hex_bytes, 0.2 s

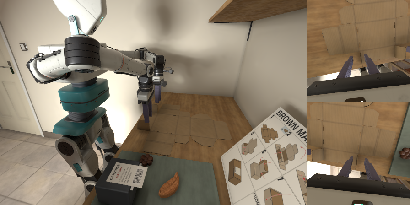R -34 395 686, 3 99 11, -24 11 -97, 45. L 24 395 920, -2 99 -11, -24 -11 -96, 45. Base. Camera 493, -1 41 91, 100 1 0

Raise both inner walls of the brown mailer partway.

91A9EF81D7AF8037FEA4F90E61181A851803800A56800800800
